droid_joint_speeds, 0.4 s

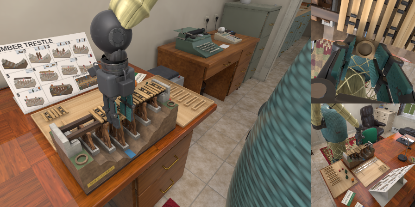R joints 140 -5 52 117 -44 -42 72, 483 171 194, -1 0 -100, 17 -99 0, 35. Torso joints 587. Base. Camera 111 330 525, 64 -50 -58, -59 -81 4

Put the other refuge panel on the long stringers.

[0.00, -0.02, 0.00, -0.01, 0.00, -0.01, 0.00, 0.59, 0.000, 0.000, 0.000, 0.000]
